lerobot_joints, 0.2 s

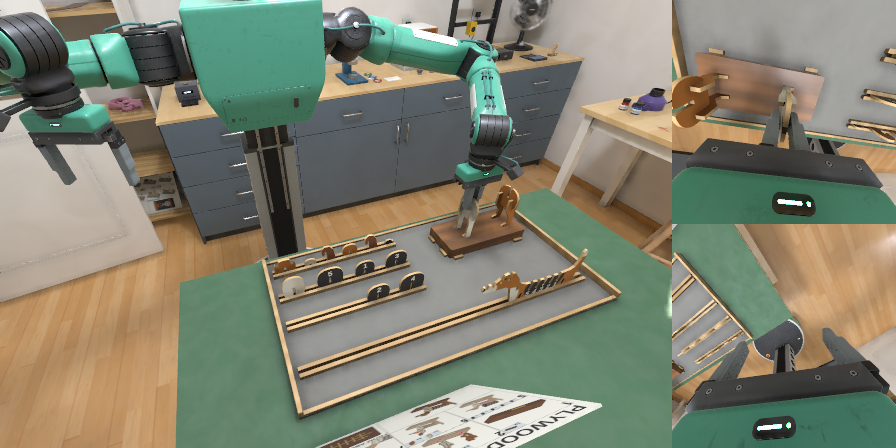R joints 99 74 -82 127 -78 102 -103, 427 -348 391, -1 0 -100, -39 -92 0, 110. L joints 30 75 -45 112 73 -82 33, 462 454 143, 0 0 -100, 0 -100 0, 14. Torso joints 760. Base. Camera 1040 -106 687, -74 23 -64, 32 95 -3
{"right_j1.pos": 99.1, "right_j2.pos": 74.2, "right_j3.pos": -82.5, "right_j4.pos": 126.9, "right_j5.pos": -77.9, "right_j6.pos": 101.5, "right_j7.pos": -103.1, "right_grip.pos": 100, "left_j1.pos": 30.5, "left_j2.pos": 75.3, "left_j3.pos": -45.1, "left_j4.pos": 112.1, "left_j5.pos": 72.9, "left_j6.pos": -82.5, "left_j7.pos": 32.6, "left_grip.pos": 12, "t1.pos": 760.1, "forward.pos": 0.0, "left.pos": 0.0, "turn_left.pos": 0.0}

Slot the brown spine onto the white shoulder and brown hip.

{"right_j1.pos": 99.1, "right_j2.pos": 74.2, "right_j3.pos": -82.5, "right_j4.pos": 126.9, "right_j5.pos": -78.0, "right_j6.pos": 101.5, "right_j7.pos": -103.1, "right_grip.pos": 100, "left_j1.pos": 30.8, "left_j2.pos": 75.5, "left_j3.pos": -44.8, "left_j4.pos": 112.4, "left_j5.pos": 73.3, "left_j6.pos": -83.0, "left_j7.pos": 32.7, "left_grip.pos": 19, "t1.pos": 760.2, "forward.pos": 0.0, "left.pos": 0.0, "turn_left.pos": 0.0}
